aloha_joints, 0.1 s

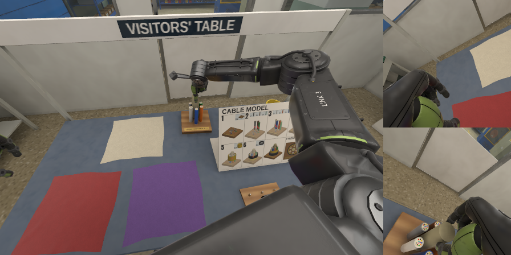R joints 97 39 -111 83 59 -64 81, 624 -266 984, 0 -1 -100, 91 -43 0, 15, tips 15 26 124, 15 68 125, 6 45 62, -10 43 56, -22 42 51. L joints 75 83 -53 130 75 -83 47, 401 321 1121, -1 0 -100, -100 -2 1, 25, tips 15 -19 124, 15 -74 126, 7 -43 74, -10 -41 66, -21 -39 60. Torso joints 472. Base. Head -22 50. Camera 95 -28 1436, 59 -24 -77, -37 -93 0
[1.302, 1.443, -0.933, 2.275, 1.315, -1.441, 0.828, 0.26, 0.015, -0.019, 0.124, 0.015, -0.074, 0.126, 0.007, -0.043, 0.074, -0.010, -0.041, 0.066, -0.021, -0.039, 0.060, 1.697, 0.689, -1.937, 1.449, 1.037, -1.117, 1.407, 0.16, 0.015, 0.026, 0.124, 0.015, 0.068, 0.125, 0.006, 0.045, 0.062, -0.010, 0.043, 0.056, -0.022, 0.042, 0.051, 0.472, 0.000, 0.000, 0.000, -0.383, 0.872]

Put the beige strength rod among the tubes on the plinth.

[1.302, 1.443, -0.933, 2.276, 1.315, -1.441, 0.828, 0.26, 0.015, -0.019, 0.124, 0.015, -0.075, 0.126, 0.007, -0.043, 0.075, -0.010, -0.041, 0.066, -0.021, -0.039, 0.059, 1.687, 0.688, -1.937, 1.447, 1.027, -1.111, 1.414, 0.00, 0.017, 0.049, 0.117, 0.019, 0.045, 0.117, 0.006, 0.045, 0.062, -0.010, 0.043, 0.056, -0.022, 0.042, 0.051, 0.472, 0.000, 0.000, 0.000, -0.383, 0.872]
